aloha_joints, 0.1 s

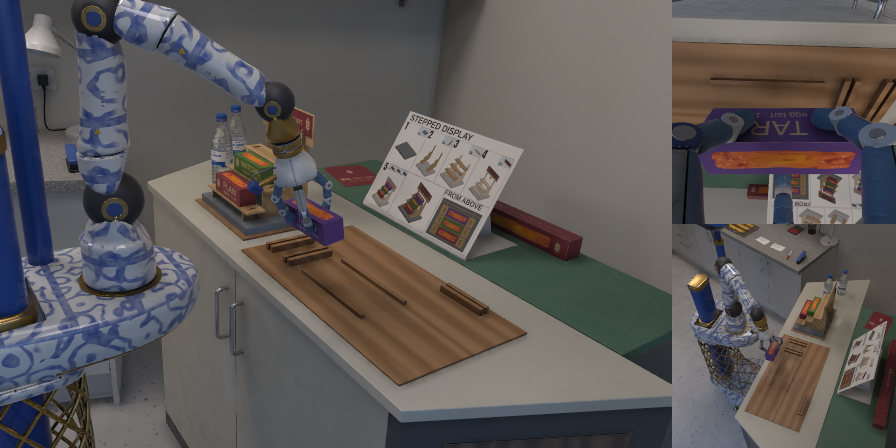R joints 15 -5 -16 126 10 43 -99, 397 -162 180, 31 -2 -95, 46 88 13, 62, tips 0 -39 146, 33 18 147, -36 19 147. Torso joints 581. Base. Camera -245 -1164 675, 53 75 -39, 83 -56 6
[0.261, -0.089, -0.272, 2.200, 0.179, 0.751, -1.724, 0.44, 0.000, -0.039, 0.146, 0.033, 0.018, 0.147, -0.036, 0.019, 0.147, 0.581, 0.000, 0.000, 0.000]

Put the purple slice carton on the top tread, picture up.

[0.204, -0.170, -0.165, 2.234, 0.127, 0.770, -1.527, 0.33, 0.000, -0.037, 0.146, 0.028, 0.020, 0.146, -0.023, 0.012, 0.144, 0.581, 0.000, 0.000, 0.000]
